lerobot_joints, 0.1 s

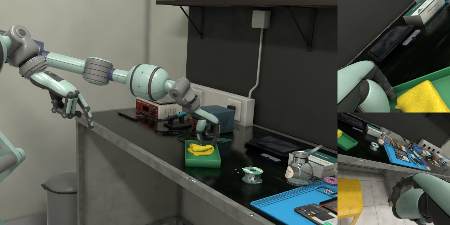R joints 92 57 -80 130 -117 84 -112, 488 -187 192, 1 0 -100, 100 9 1, 0, tips 33 78 94, 29 109 121, 5 40 64, -10 38 59. L joints 76 21 -73 38 44 -60 50, 789 302 23, 0 1 -100, -90 -44 -1, 9, tips 15 -30 124, 15 -64 126, 6 -43 74, -10 -40 66. Torso joints 318. Camera 911 -1066 460, -18 95 -23, 98 20 4
{"right_j1.pos": 92.1, "right_j2.pos": 57.2, "right_j3.pos": -79.9, "right_j4.pos": 130.2, "right_j5.pos": -117.0, "right_j6.pos": 83.6, "right_j7.pos": -112.4, "right_grip.pos": 0, "right_thumb_x.pos": 32.9, "right_thumb_y.pos": 78.0, "right_thumb_z.pos": 94.5, "right_index_x.pos": 28.7, "right_index_y.pos": 109.5, "right_index_z.pos": 121.4, "right_middle_x.pos": 5.4, "right_middle_y.pos": 40.1, "right_middle_z.pos": 63.9, "right_ring_x.pos": -10.0, "right_ring_y.pos": 37.5, "right_ring_z.pos": 58.6, "left_j1.pos": 75.6, "left_j2.pos": 21.0, "left_j3.pos": -72.6, "left_j4.pos": 38.1, "left_j5.pos": 44.1, "left_j6.pos": -59.6, "left_j7.pos": 50.0, "left_grip.pos": 9, "left_thumb_x.pos": 14.5, "left_thumb_y.pos": -29.7, "left_thumb_z.pos": 124.1, "left_index_x.pos": 15.1, "left_index_y.pos": -63.5, "left_index_z.pos": 125.7, "left_middle_x.pos": 6.5, "left_middle_y.pos": -43.5, "left_middle_z.pos": 74.1, "left_ring_x.pos": -10.0, "left_ring_y.pos": -40.3, "left_ring_z.pos": 66.0, "t1.pos": 318.4}

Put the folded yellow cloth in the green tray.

{"right_j1.pos": 92.1, "right_j2.pos": 57.1, "right_j3.pos": -80.0, "right_j4.pos": 130.1, "right_j5.pos": -117.0, "right_j6.pos": 83.6, "right_j7.pos": -112.4, "right_grip.pos": 0, "right_thumb_x.pos": 32.9, "right_thumb_y.pos": 77.9, "right_thumb_z.pos": 94.4, "right_index_x.pos": 28.9, "right_index_y.pos": 109.2, "right_index_z.pos": 121.7, "right_middle_x.pos": 5.3, "right_middle_y.pos": 39.9, "right_middle_z.pos": 64.4, "right_ring_x.pos": -10.0, "right_ring_y.pos": 37.7, "right_ring_z.pos": 58.8, "left_j1.pos": 75.5, "left_j2.pos": 20.9, "left_j3.pos": -72.7, "left_j4.pos": 38.0, "left_j5.pos": 43.8, "left_j6.pos": -59.8, "left_j7.pos": 50.7, "left_grip.pos": 2, "left_thumb_x.pos": 15.5, "left_thumb_y.pos": -33.3, "left_thumb_z.pos": 124.1, "left_index_x.pos": 16.1, "left_index_y.pos": -57.3, "left_index_z.pos": 125.7, "left_middle_x.pos": 6.3, "left_middle_y.pos": -43.3, "left_middle_z.pos": 73.9, "left_ring_x.pos": -10.0, "left_ring_y.pos": -40.1, "left_ring_z.pos": 66.1, "t1.pos": 318.4}
